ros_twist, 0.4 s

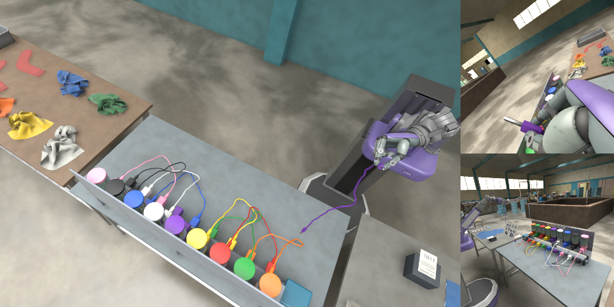R 640 -167 710, 94 4 -35, 5 -100 1, 0, tips 16 40 121, 16 63 122, 7 33 70, -8 29 64, -17 31 56. Base. Camera 1222 -362 1309, -50 -26 -83, -54 84 6

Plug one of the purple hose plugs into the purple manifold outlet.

twist: {linear: {x: 0.001, y: 0.002, z: 0.000}, angular: {x: 0.00, y: 0.00, z: 0.00}}
gripper: {position: 0.000}
thumb: {thumb_x: 0.000, thumb_y: 0.000, thumb_z: 0.000}
index: {index_x: 0.000, index_y: 0.000, index_z: 0.000}
middle: {middle_x: 0.000, middle_y: 0.000, middle_z: 0.000}
ring: {ring_x: 0.000, ring_y: 0.000, ring_z: 0.000}
little: {little_x: 0.000, little_y: 0.000, little_z: 0.000}
cmd_vel: {linear: {x: 0.003, y: -0.081}, angular: {z: 0.000}}
